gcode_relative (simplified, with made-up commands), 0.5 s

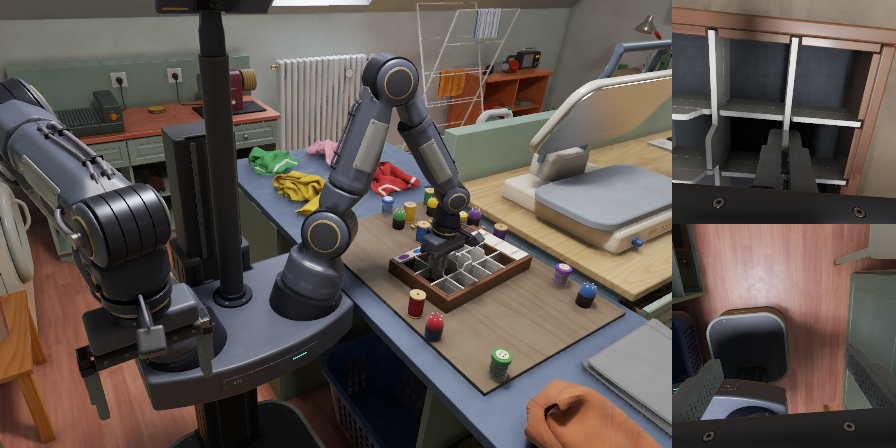R 370 -247 1136, 0 0 -100, 0 -100 0, 110. L 144 481 897, 0 0 -100, 6 -100 0, 4. Base. Camera 813 -304 1598, -71 49 -50, 55 84 4

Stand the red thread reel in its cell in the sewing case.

T1 G91 G1 X0.1 Y0.4 Z0.0
T2 G91 G1 X-0.6 Y0.9 Z0.0 A0.0 B0.0 C0.0 S13.6
